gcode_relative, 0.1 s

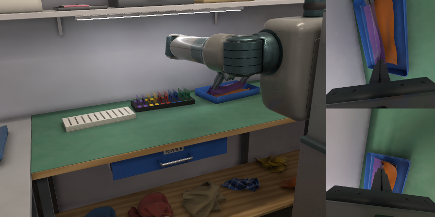R 731 -268 73, 57 5 -82, -82 -8 -57, 2. L 711 -71 69, 57 6 -82, -82 -8 -57, 2. Base. Camera -659 789 534, 87 -35 -34, -39 -92 -4

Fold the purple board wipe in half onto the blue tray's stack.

T1 G91 G1 X-3.4 Y0.1 Z-3.3 A0.0 B0.0 C0.0 S3.5
T2 G91 G1 X-4.5 Y-0.6 Z-3.0 A0.0 B0.0 C0.0 S4.6
